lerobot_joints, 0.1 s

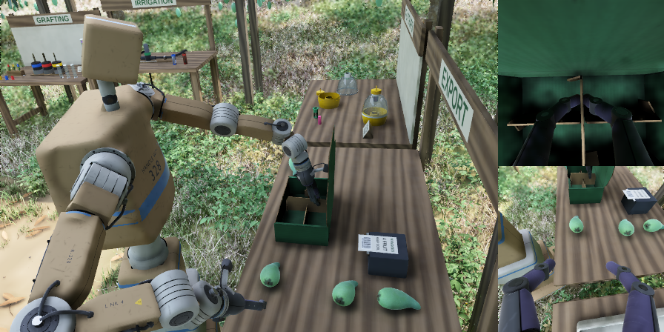R joints -39 68 32 122 -59 13 136, 289 -338 183, 34 64 -69, 88 -47 0, 80, tips 0 -49 146, 0 48 147. L joints 66 -1 -34 15 -44 -45 133, 599 168 74, 31 -11 -94, -32 -95 0, 0, tips 0 9 146, 0 -6 146. Torso joints 583. Base. Camera 308 -1016 921, 4 87 -49, 99 -10 -9
{"right_j1.pos": -38.6, "right_j2.pos": 67.8, "right_j3.pos": 32.3, "right_j4.pos": 122.4, "right_j5.pos": -58.8, "right_j6.pos": 13.3, "right_j7.pos": 135.7, "right_grip.pos": 64, "right_thumb_x.pos": 0.0, "right_thumb_y.pos": -48.8, "right_thumb_z.pos": 146.4, "right_index_x.pos": 0.0, "right_index_y.pos": 47.9, "right_index_z.pos": 146.8, "left_j1.pos": 65.8, "left_j2.pos": -0.8, "left_j3.pos": -34.4, "left_j4.pos": 15.2, "left_j5.pos": -43.8, "left_j6.pos": -44.7, "left_j7.pos": 133.1, "left_grip.pos": 0, "left_thumb_x.pos": 0.0, "left_thumb_y.pos": 9.1, "left_thumb_z.pos": 145.6, "left_index_x.pos": 0.0, "left_index_y.pos": -5.6, "left_index_z.pos": 146.3, "t1.pos": 583.3, "forward.pos": 0.0, "left.pos": 0.0, "turn_left.pos": 0.0}

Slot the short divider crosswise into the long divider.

{"right_j1.pos": -38.6, "right_j2.pos": 67.8, "right_j3.pos": 32.4, "right_j4.pos": 122.4, "right_j5.pos": -58.8, "right_j6.pos": 13.3, "right_j7.pos": 135.7, "right_grip.pos": 64, "right_thumb_x.pos": 0.0, "right_thumb_y.pos": -48.6, "right_thumb_z.pos": 146.4, "right_index_x.pos": 0.0, "right_index_y.pos": 48.2, "right_index_z.pos": 146.8, "left_j1.pos": 64.3, "left_j2.pos": -2.5, "left_j3.pos": -28.7, "left_j4.pos": 12.1, "left_j5.pos": -35.7, "left_j6.pos": -45.8, "left_j7.pos": 123.1, "left_grip.pos": 0, "left_thumb_x.pos": 0.0, "left_thumb_y.pos": 2.1, "left_thumb_z.pos": 142.1, "left_index_x.pos": 0.0, "left_index_y.pos": 6.3, "left_index_z.pos": 141.0, "t1.pos": 583.1, "forward.pos": 0.0, "left.pos": -0.1, "turn_left.pos": 0.0}
